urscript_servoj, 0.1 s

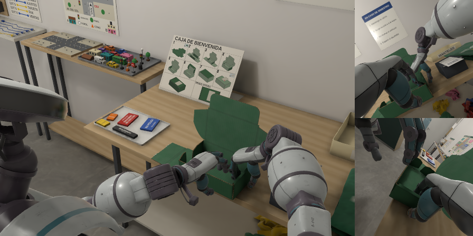R joints 100 42 -69 80 101 -68 -57, 827 -177 31, 7 -1 -100, 9 100 -1, 28, tips 22 34 153, 30 82 155, 6 82 155. L joints 64 9 -53 122 -21 -85 51, 692 -139 113, 55 -12 -83, -83 4 -56, 63, tips 22 -16 153, 30 -100 155, 6 -100 154. Torso joints 367. Base. Camera -97 -578 898, 68 51 -52, 60 -80 -1
servoj([1.7486, 0.7414, -1.2022, 1.3951, 1.7629, -1.1864, -0.9960]) # right
rq_move(195) # right
set_thumb([0.022, 0.034, 0.153]) # right
set_index([0.030, 0.082, 0.155]) # right
set_middle([0.006, 0.082, 0.155]) # right
servoj([1.1154, 0.1534, -0.9257, 2.1266, -0.3665, -1.4830, 0.8893]) # left
rq_move(119) # left
set_thumb([0.022, -0.016, 0.153]) # left
set_index([0.030, -0.100, 0.155]) # left
set_middle([0.006, -0.100, 0.154]) # left
set_torso([0.367])
set_base([0.000, 0.000, 0.0000])

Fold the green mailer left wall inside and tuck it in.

servoj([1.8029, 0.7531, -1.1910, 1.4264, 1.7717, -1.2248, -0.9314]) # right
rq_move(186) # right
set_thumb([0.022, 0.032, 0.153]) # right
set_index([0.030, 0.085, 0.155]) # right
set_middle([0.006, 0.084, 0.155]) # right
servoj([1.1042, 0.2062, -0.8523, 2.2241, -0.2648, -1.5584, 0.8474]) # left
rq_move(127) # left
set_thumb([0.022, -0.017, 0.153]) # left
set_index([0.030, -0.098, 0.154]) # left
set_base([0.000, 0.000, 0.0002])
